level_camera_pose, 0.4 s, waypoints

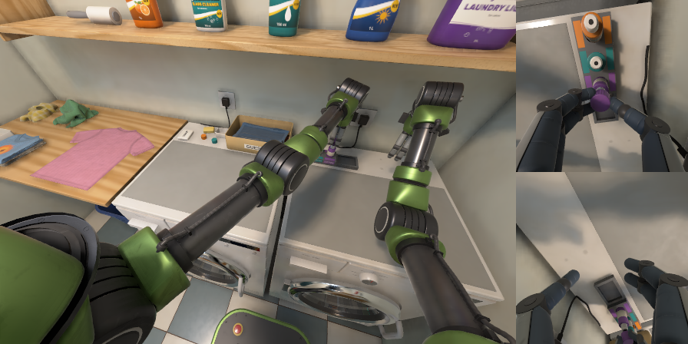R 506 445 528, 0 100 0, -62 0 -79, 64, tips 0 -41 145, 12 40 146, -12 39 146. L 317 472 623, 2 100 2, 47 -3 88, 15, tips 0 17 144, 12 -17 146, -12 -15 146. Base. Camera 583, 0 73 69, 100 0 0
R627611382500600500438500421064t500500500i500500500m500500500 L579618406502600502547497588015t500500500i500500500m500500500 B500500500

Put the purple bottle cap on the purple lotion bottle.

R627611382500600499439500421064 L579614406501600502547497588001t500471484i500527487m500525487 B500501500
